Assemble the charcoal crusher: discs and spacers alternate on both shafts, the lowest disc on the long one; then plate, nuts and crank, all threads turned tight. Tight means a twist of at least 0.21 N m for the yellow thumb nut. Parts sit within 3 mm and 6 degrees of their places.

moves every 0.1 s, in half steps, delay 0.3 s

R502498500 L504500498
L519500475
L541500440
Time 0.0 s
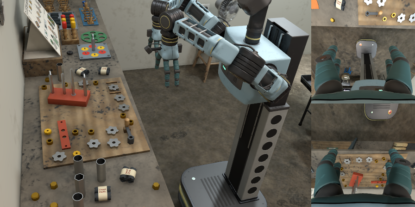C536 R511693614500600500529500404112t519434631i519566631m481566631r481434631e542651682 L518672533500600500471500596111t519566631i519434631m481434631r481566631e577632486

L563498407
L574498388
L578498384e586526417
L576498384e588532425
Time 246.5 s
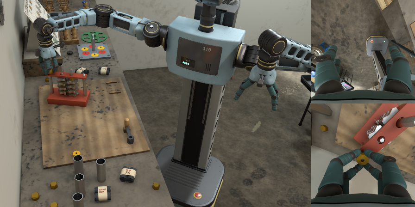C536 R384718604500600500561501421005t519488630i519509630m481508630r481494630e445666652 L596672498500600500408500540111t519566631i519434631m481434631r481566631e659648529

R504498502500488500500
Rr500501499
R504496502
Rt499511495m500488494r500504498
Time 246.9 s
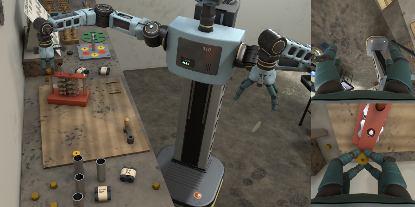C536 R384718604500600500522500403006t519487631i519508629m481508630r481497629e445666652 L596672498500600500408500540111t519566631i519434631m481434631r481566631e660648529

hold
R504498502500496500500t499508497i500490496m500492497r500504499
R504496502500484502500t500502500i500497499m500498499r500501500
R504496502500476502500t500498500i500501500m500501500r500499500
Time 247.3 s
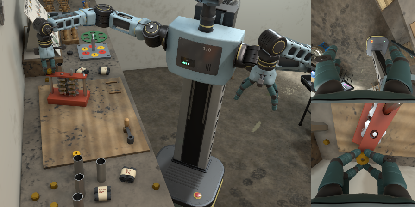C536 R384718604500600500537500407006t519488631i519509630m481506629r481494629e444666652 L596672498500600500408500540111t519566631i519434631m481434631r481566631e660648529

R504498502500478500500t500496500i500503500m500504500r500497500
Rt499494500i500504500m500507500r500493500
Rt499492500i500508500m500513501r500487501
Ri500509500m500513501r500485501
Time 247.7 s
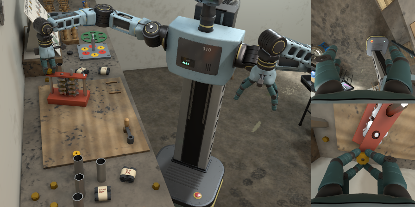C536 R384718604499600500545500411009t520487631i519512630m481507630r481493630e445666652 L596672498500600500408500540111t519566631i519434631m481434631r481566631e660648529

Rt500498500i500506500m500508501r500485501
Rt500501500i500502500r500494500
Rr500500501
Rr500503500
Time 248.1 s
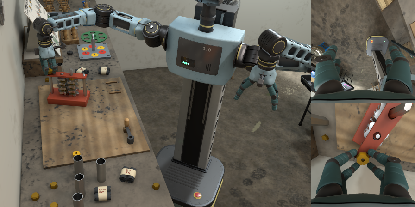C536 R384718605500600500548500412025t519479631i519519631m481519630r481481631e445666652 L597672498500600500408500540111t519566631i519434631m481434631r481566631e660648529

Rt500499500i500501500r500502500
R504474498500496502500
R507440490500490502500
R518430469498476502500
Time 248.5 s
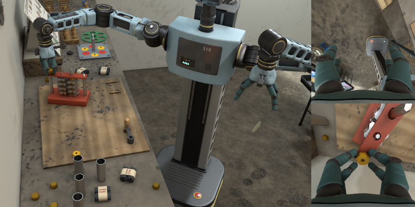C536 R384718604500600500548500412024t519480631i519520631m481520631r481479631e444666652 L597672498500600500408500540111t519566631i519434631m481434631r481566631e659648529

R531446442500458500500
R542482418500438500500
R549514399500426500500
R552534391500418500500
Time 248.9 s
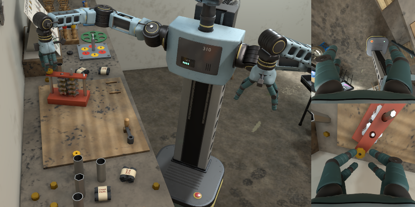C536 R386710601499600500555500417026t519479631i519521631m481520631r481479631e444666651 L597672498500600500408500540111t519566631i519434631m481434631r481566631e659648529

R554542389500416500500
R554544387500416500500
R554544387500418500500
R554544387500418500500
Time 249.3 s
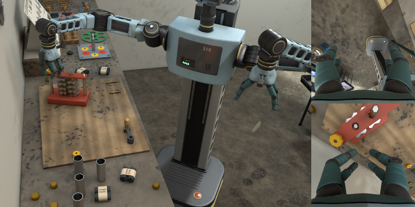C536 R394712585499600500585501447026t519479631i519521631m481520631r481479631e441669645 L597672498500600500408500540111t519566631i519434631m481434631r481566631e659648529

R554546387500416500500
R554546389498416500500e492534420
R554546389498416500500
R554544389498418500500
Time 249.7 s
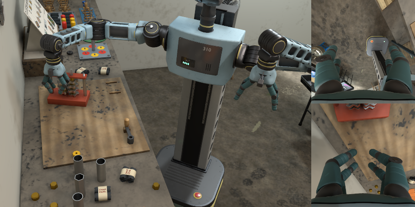C536 R403720565499600500600501494027t519479631i519521631m481520631r481479631e438676634 L597672498500600500408500540111t519566631i519434631m481434631r481566631e659648529

R554544389500416500500
R554544389500416500500
R554544389498416500500
R554546389498418502500
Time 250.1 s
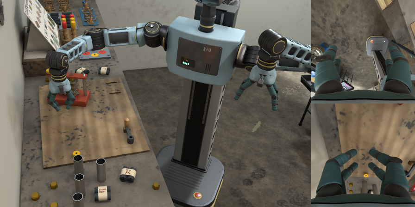C536 R412728546500600500591500542027t519479631i519521631m481520631r481479631e438682620 L597672498500600500408500540111t519566631i519434631m481434631r481566631e660648529

R554544389498418502500
R552544391498418502500
R550542393498420500500
R543536412498434500500
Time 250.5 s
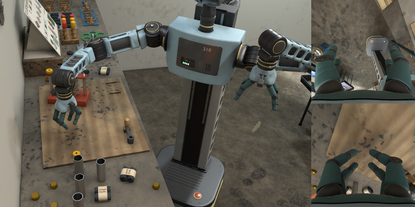C536 R421736527500600500560500580027t519479631i519521631m481520631r481479631e441687603 L597672498500600500408500540111t519566631i519434631m481434631r481566631e660648529

R532526432498450502500
R520516461498470502500
R509508481498484502500
hold
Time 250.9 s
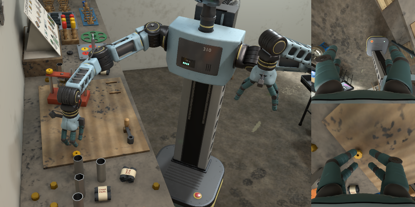C536 R430743510500600500520500598027t519479631i519521631m481520631r481479631e449688585 L597672498500600500408500540111t519566631i519434631m481434631r481566631e660648529

hold
hold
hold
hold
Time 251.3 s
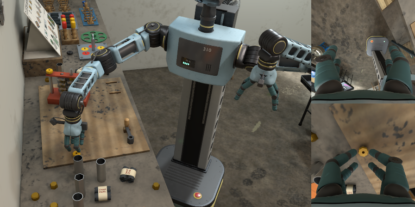C536 R431745506499600500509500600027t519479631i519521631m481520631r481479631e453688580 L597672498500600500408500540111t519566631i519434631m481434631r481566631e660648529

hold
hold
R498498504
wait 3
R500524504500496500500
R498548504502492498500
R498558504502492498500
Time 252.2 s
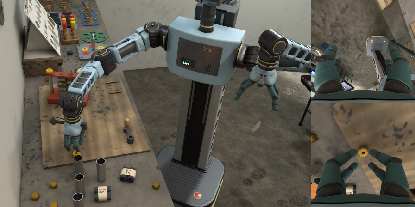C536 R431745506499600500509500600027t519479631i519521631m481520631r481479631e453688580 L597672498500600500408500540111t519566631i519434631m481434631r481566631e660648529

R500550504t500505500i500496500m500496500r500504500
R502532504
R502518504m500496500r500504500
R500506502t500505500i500496500m500496500r500504500
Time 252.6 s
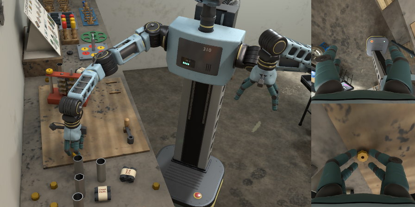C536 R431752506501600501506499600026t519479631i519521631m481520631r481479631e454690579 L597672498500600500408500540111t519566631i519434631m481434631r481566631e660648529

Rt500505500i500496500m500496500r500504500
Rt500505500m500496500r500504500
Rt500504500i500496500m500496500r500505500
Ri500496500m500496500r500505500
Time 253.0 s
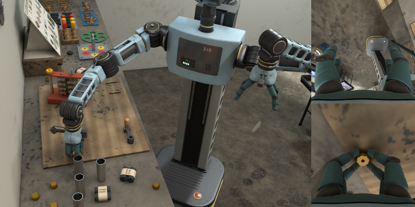C536 R431755507500600501506499600016t519485631i519517631m481516631r481484631e455692579 L597672498500600500408500540111t519566631i519434631m481434631r481566631e660648529

Rm500501500r500502500
Ri500499499m500498499r500502499
R500496508500496500500t500505498i500495498m500493497r500506497
R498474534498476500500m500492497r500507497
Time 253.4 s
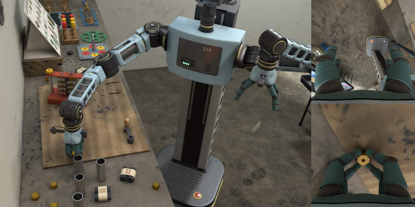C536 R431755506500600500506500600008t519489631i519513631m481513631r481487631e455692578 L597672498500600500408500540111t519566631i519434631m481434631r481566631e660648529

R496450568498452502500
R491434603498430502500i500494498
R492434623500418500500i500493497m500492497r500507497
R491436631502410498500t500504498i500492497m500491497r500508497
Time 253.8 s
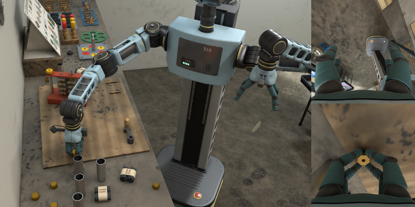C536 R430753509500600500499500600006t519491631i519512630m481512630r481489631e454692580 L597672498500600500408500540111t519566631i519434631m481434631r481566631e660648529

R491440633502408498500r500509497
R489440633502406498500t499505498
R489440633502406500500
R489440635504406500500
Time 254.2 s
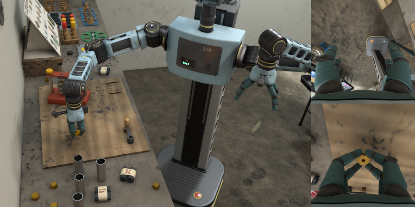C536 R429743528499600499453501588005t519491630i519512630m481511630r481489630e442689602 L597672498500600500408500540111t519566631i519434631m481434631r481566631e660648529

R491440633504406500500
R491440633504406498500
R491440633502406498500
R489440633502406498500
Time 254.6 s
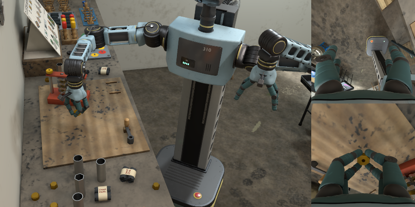C536 R426733550499600499414500551004t519491630i519511630m481512631r481489631e438681624 L597672498500600500408500540111t519566631i519434631m481434631r481566631e660648529

R489440633502406500500
R489440633502406500500
R491442633502406500500e565450595
R491448631502408500500e571462588
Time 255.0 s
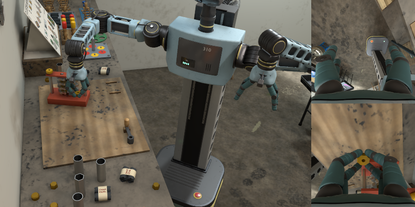C536 R424723572499600499400499499004t519491630i519511630m481512631r481489631e441671645 L597672498500600500408500540111t519566631i519434631m481434631r481566631e659648529

R492458623502412500500
R493478602502428500500
R496494576502446498500
R496504546502468498500
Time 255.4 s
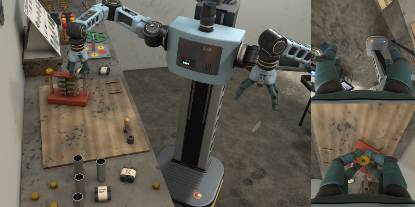C536 R422714594499600499415499448004t519491630i519511630m481512631r481489631e452661663 L597672498500600500408500540111t519566631i519434631m481434631r481566631e659648529

R499504522502484500500
R500502508502494500500t500503499i500494498m500492497r500507497
Rt500502500i500496499m500494498r500505498
hold
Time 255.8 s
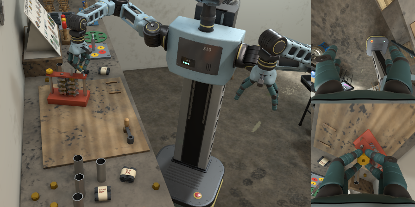C536 R421712606500600499434499425004t519491630i519511630m481512631r481489631e461659671 L597672498500600500408500540111t519566631i519434631m481434631r481566631e659648529

Rt500502499
hold
hold
hold
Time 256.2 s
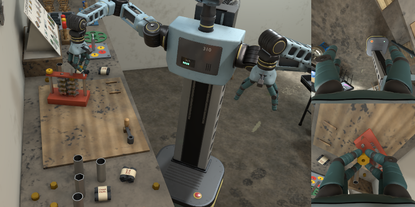C536 R420713606500600500436500423005t519491631i519512630m481512631r481489631e461658672 L597672498500600500408500540111t519566631i519434631m481434631r481566631e659648529

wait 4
R504498498
R508500496
R512500493
R514502493
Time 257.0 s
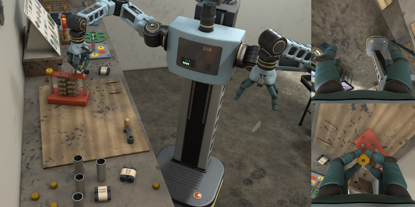C536 R421713606500600500436500424005t519491630i519512630m481512631r481489631e461658671 L597672498500600500408500540111t519566631i519434631m481434631r481566631e659648529

R514500493
R514502493
R512502491
R512502491
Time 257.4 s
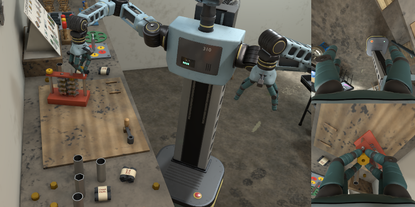C536 R422713605500600500436500424005t519491630i519512630m481512631r481489631e461658671 L597672498500600500408500540111t519566631i519434631m481434631r481566631e659648529

R512500491
R514500493
R512502495
R508504498
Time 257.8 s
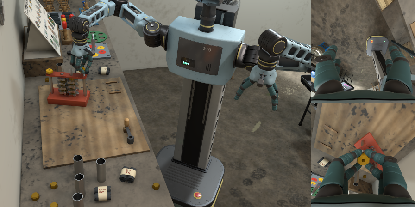C536 R424713603500600500436500424005t519491630i519512630m481512631r481489631e460658671 L597672498500600500408500540111t519566631i519434631m481434631r481566631e659648529

R504506500
R502508500
R502510502
R502510502
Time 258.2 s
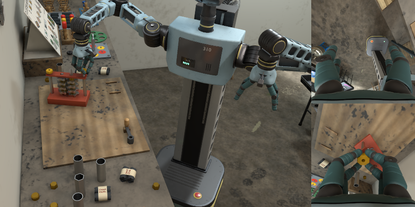C536 R425714602500600500436500424005t519491630i519512630m481512631r481489631e460658671 L597672498500600500408500540111t519566631i519434631m481434631r481566631e659648529

R502510502
R500510502
R500508502
Ri500495498m500493497r500507497
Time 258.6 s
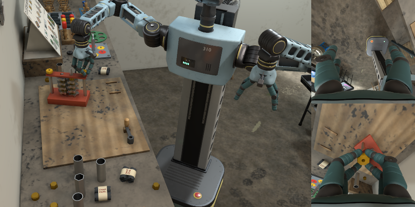C536 R426716602500600500436500424005t519491630i519512630m481512631r481489631e460658671 L597672498500600500408500540111t519566631i519434631m481434631r481566631e659648529

R502502502t500503499i500494498m500492497
Rt500504499i500493497m500491496r500508497
Rr500509497
Ri500493497
R502502502500524500500r500509496
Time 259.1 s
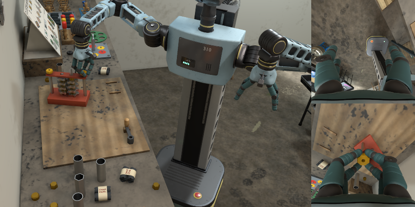C536 R425717602500600500436500424004t519491630i519511630m481511631r481489631e460658671 L597672498500600500408500540111t519566631i519434631m481434631r481566631e659648529

R500502500500564500500
R500500500500604500500e500496500
R500500500500626500500
R500500502498634500500
R500500502498634500500e504492502
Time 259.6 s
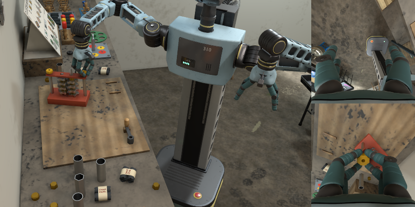C536 R425717602500600500422500438004t519491631i519511630m481511630r481489630e460658671 L597672498500600500408500540111t519566631i519434631m481434631r481566631e659648529

R502500502498634500500
R502500502500634500500
R502500502500634500500
R502500502500634500500e502492500
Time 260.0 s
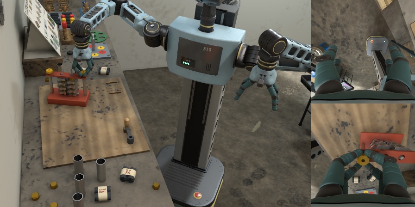C536 R425717602500600500400500510004t519491631i519511630m481511630r481489630e460657670 L597672498500600500408500540111t519566631i519434631m481434631r481566631e659648529

R502500502498632500500
R502500502498632500500
R502500502500632500500
R502500502500634498500
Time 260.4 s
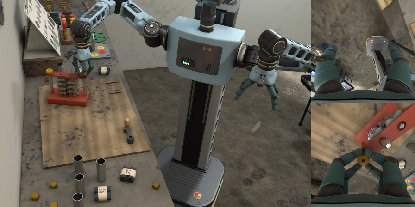C536 R425717602500600500437500577004t519491631i519511630m481511630r481489630e461655670 L597672498500600500408500540111t519566631i519434631m481434631r481566631e659648529

R502500500500634498500e500490496
R502500500500634500500
R502500500500634500500
R502500500500634500500
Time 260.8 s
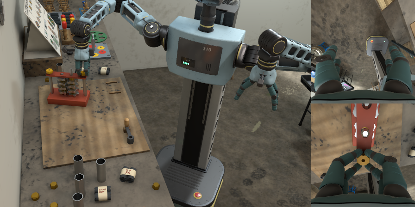C536 R425717602500600500509500600004t519491631i519511630m481511630r481489630e461652670 L597672498500600500408500540111t519566631i519434631m481434631r481566631e659648529

R502500500500634500500e502486496
R502500500500634500500
R502500500498632500500
R502500500498632500500t499504498r500508497
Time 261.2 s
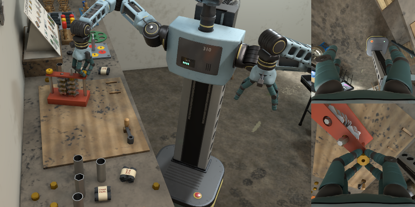C536 R425717602500600500577500564004t519491631i519511630m481511630r481489630e461650669 L597672498500600500408500540111t519566631i519434631m481434631r481566631e659648529

R502500500498634500500e504484494
R502500500500634498500
R502500500500634498500
R502500500500634500500
